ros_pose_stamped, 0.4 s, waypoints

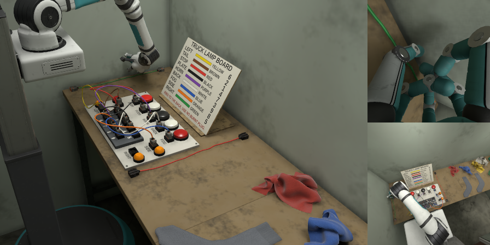R 564 448 55, 1 83 -56, 95 16 26, 21, tips 0 -26 151, 25 -10 108, -5 -6 133, -13 19 145, 20 6 93. Base. Camera -132 -1307 894, 42 73 -54, 87 -49 1
pose: {position: {x: 0.5636, y: 0.4479, z: 0.0551}, orientation: {x: -0.521, y: -0.711, z: -0.383, w: 0.275}}
gripper: {position: 0.0214}
thumb: {thumb_x: 0.0000, thumb_y: -0.0257, thumb_z: 0.1510}
index: {index_x: 0.0247, index_y: -0.0096, index_z: 0.1075}
middle: {middle_x: -0.0045, middle_y: -0.0056, middle_z: 0.1328}
ring: {ring_x: -0.0132, ring_y: 0.0191, ring_z: 0.1452}
little: {little_x: 0.0199, little_y: 0.0063, little_z: 0.0929}
base: {forward: 0.0000, left: 0.0000, turn_left: 0.000}

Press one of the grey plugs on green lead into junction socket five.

pose: {position: {x: 0.5632, y: 0.4530, z: 0.0381}, orientation: {x: -0.535, y: -0.701, z: -0.364, w: 0.300}}
thumb: {thumb_x: 0.0000, thumb_y: -0.0272, thumb_z: 0.1510}
index: {index_x: 0.0251, index_y: -0.0096, index_z: 0.1081}
middle: {middle_x: -0.0046, middle_y: -0.0055, middle_z: 0.1336}
ring: {ring_x: -0.0131, ring_y: 0.0189, ring_z: 0.1452}
little: {little_x: 0.0193, little_y: 0.0066, little_z: 0.0938}
base: {forward: -0.0001, left: -0.0003, turn_left: 0.000}
